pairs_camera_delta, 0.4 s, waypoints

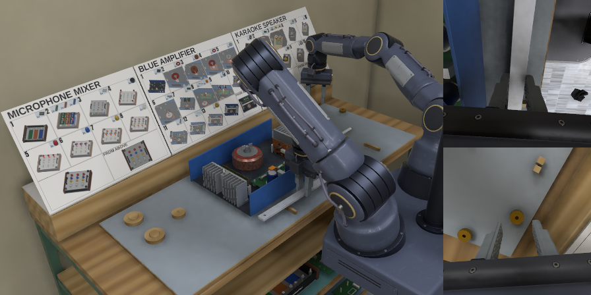R 361 -184 1852, 6 86 51, -95 -11 30, 42. L 238 122 1394, 6 86 51, 64 36 -68, 21. Base. Camera 1730, -6 -85 -51

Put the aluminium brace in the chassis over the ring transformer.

R: position x=+0 y=+0 z=+0 | L: position x=-34 y=-89 z=-9 rotation rx=+0.0 ry=-0.5 rz=-0.2 grip=-21 | base forward=+0 left=+0 turn_left=+0.0
